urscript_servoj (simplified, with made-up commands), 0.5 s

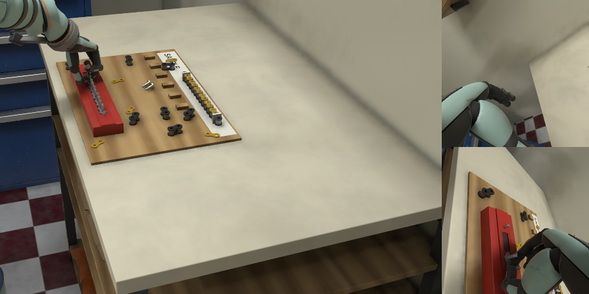R joints -14 94 -5 130 52 -46 51, 382 -393 862, 7 -20 -98, 95 31 1, 0, tips 15 30 90, 16 46 92, 6 37 57. L joints 131 36 -82 95 121 -102 119, 466 -56 1175, 0 0 -100, -100 0 0, 81, tips 13 10 103, 18 -89 104, 3 -90 105. Torso joints 227. Camera -212 -1378 1426, 59 60 -54, 73 -69 4
right: servoj([-0.2393, 1.6383, -0.0908, 2.2671, 0.9059, -0.8019, 0.8983])
right: rq_move(255)
right: set_thumb([0.015, 0.030, 0.090])
right: set_index([0.016, 0.046, 0.092])
right: set_middle([0.006, 0.037, 0.057])
left: servoj([2.2931, 0.6343, -1.4383, 1.6541, 2.1034, -1.7824, 2.0803])
left: rq_move(0)
left: set_thumb([0.013, 0.010, 0.103])
left: set_index([0.018, -0.089, 0.104])
left: set_middle([0.003, -0.090, 0.105])
set_torso([0.227])

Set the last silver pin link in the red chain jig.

right: servoj([-0.2688, 1.5758, -0.0201, 2.2711, 0.9639, -0.8579, 0.8307])
right: rq_move(239)
right: set_thumb([0.015, 0.027, 0.090])
right: set_index([0.015, 0.053, 0.092])
right: set_middle([0.006, 0.036, 0.060])
